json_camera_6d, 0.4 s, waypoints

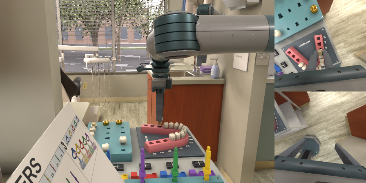R 345 -158 1240, 0 97 24, 44 -22 87, 128. L 92 103 944, 1 97 24, 22 -24 95, 24. Base. Camera 374, 0 -97 -24
{"right": {"position": [0.345, -0.158, 1.240], "rotation": [-0.900, -0.103, 0.424, 0.436, -0.217, 0.873], "gripper": 0.128}, "left": {"position": [0.092, 0.103, 0.944], "rotation": [-0.975, -0.046, 0.219, 0.223, -0.236, 0.946], "gripper": 0.024}, "base": [0.000, 0.000, 0.000]}

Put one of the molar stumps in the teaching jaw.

{"right": {"position": [0.345, -0.158, 1.240], "rotation": [-0.900, -0.104, 0.423, 0.436, -0.217, 0.873], "gripper": 0.128}, "left": {"position": [0.092, 0.110, 0.945], "rotation": [-0.975, -0.049, 0.215, 0.220, -0.236, 0.946], "gripper": 0.017}, "base": [0.000, 0.000, -0.001]}
